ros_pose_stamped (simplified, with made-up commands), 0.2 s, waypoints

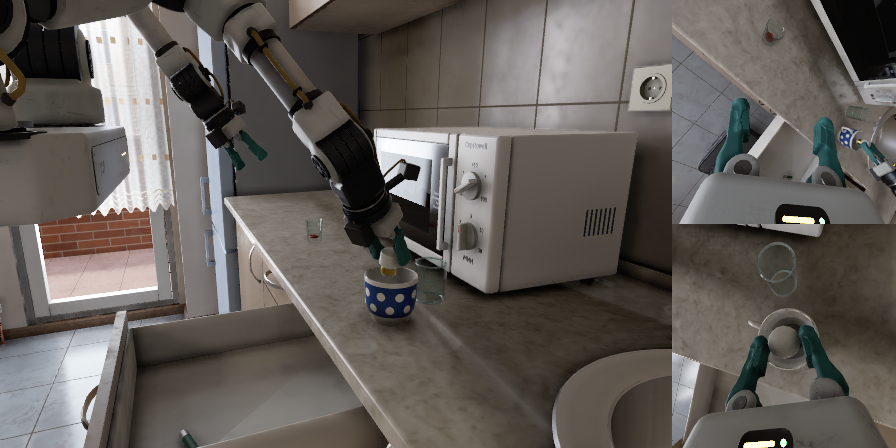R 533 -72 974, 50 27 -82, 48 -88 0, 33. L 384 330 1086, 57 0 -82, 46 -83 32, 72. Camera 245 -656 1178, 32 92 -24, 95 -33 -1
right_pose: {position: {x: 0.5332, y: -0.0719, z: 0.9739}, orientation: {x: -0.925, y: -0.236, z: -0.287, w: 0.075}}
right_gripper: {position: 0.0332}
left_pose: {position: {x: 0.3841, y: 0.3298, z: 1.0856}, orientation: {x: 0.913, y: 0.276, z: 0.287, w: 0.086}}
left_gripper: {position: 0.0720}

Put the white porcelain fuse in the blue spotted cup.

right_pose: {position: {x: 0.5342, y: -0.0709, z: 0.9440}, orientation: {x: -0.925, y: -0.235, z: -0.290, w: 0.075}}
right_gripper: {position: 0.0000}
left_pose: {position: {x: 0.3834, y: 0.3295, z: 1.0858}, orientation: {x: 0.913, y: 0.276, z: 0.288, w: 0.086}}
